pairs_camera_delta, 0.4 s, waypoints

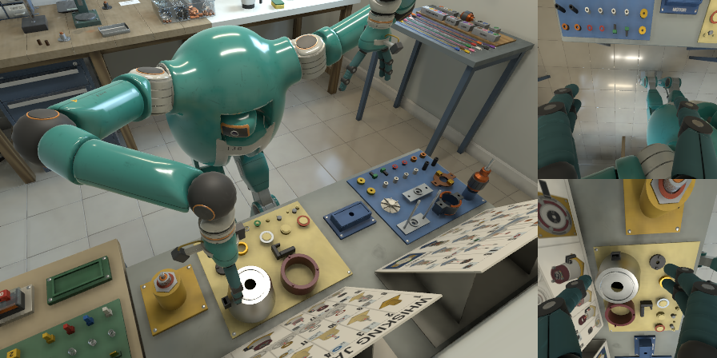R -88 189 632, -2 70 71, -47 -64 61, 100, tips 0 -59 146, 12 58 147, -12 57 147. L 268 -278 871, -1 69 73, -89 32 -32, 126, tips 0 75 145, 12 -74 147, -12 -74 147. Base. Camera 709, 1 -69 -72

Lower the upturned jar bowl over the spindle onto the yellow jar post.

R: position x=+48 y=+13 z=+15 rotation rx=+0.6 ry=+0.0 rz=+0.1 thumb thumb_x=+0 thumb_y=+0 thumb_z=-1 index index_x=+0 index_y=+0 index_z=+0 middle middle_x=+0 middle_y=+0 middle_z=+0 | L: position x=+0 y=+0 z=+0 rotation rx=-0.2 ry=+0.0 rz=+0.0 | base forward=+0 left=+0 turn_left=+0.0
